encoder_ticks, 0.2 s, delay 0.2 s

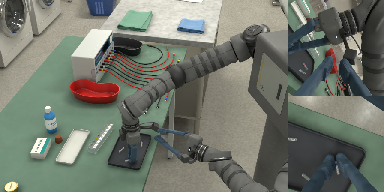R joints 63 12 -60 70 102 -127 -89, 614 -67 16, 0 0 -100, -2 100 0, 4. L joints 72 40 -112 123 -36 -54 11, 510 -41 139, 67 -75 0, -37 -33 87, 13. Camera 819 1003 1130, -19 -78 -60, -97 24 -2
2768,2186,1369,2846,3204,606,1040,4,2871,2502,774,3444,1634,1439,2175,13

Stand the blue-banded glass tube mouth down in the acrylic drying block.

2792,2195,1362,2857,3244,582,1099,5,2872,2474,784,3415,1649,1444,2173,13
